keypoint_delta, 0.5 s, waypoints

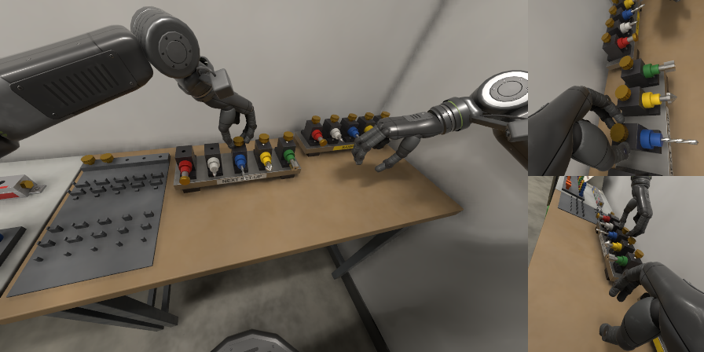R 272 264 315, -27 96 -6, -94 -25 22, 40, tips 15 19 125, 23 74 125, 6 75 125, -10 40 66, -21 39 60. L -47 254 361, -1 100 0, -72 -1 -70, 26, tips 15 -27 124, 24 -68 125, 6 -68 124, -10 -40 58, -22 -41 53. Base. Head -15 31. Camera 361, 5 72 69, 100 -7 0

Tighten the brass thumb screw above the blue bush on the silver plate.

R500501501504500498496498500t500500500i500500500m500500500r501500500l500500500 L501500500543501483457501518t500500500i500500500m500500500r500500507l501501506 B500501500
